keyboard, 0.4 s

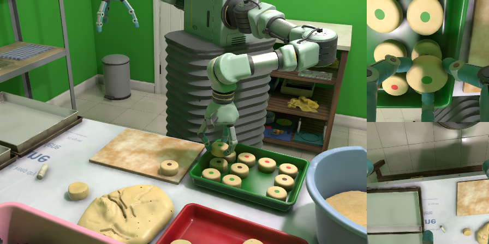R -249 315 1410, 0 100 0, 51 0 -86, 142, tips 0 -82 147, 71 41 147, -71 41 147. L 115 570 972, 0 100 0, -100 0 -7, 44, tips 0 29 146, 26 -15 146, -26 -15 146. Base. Camera 649, 1 45 89, 100 -2 0

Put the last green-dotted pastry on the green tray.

L> d52 s73 x15
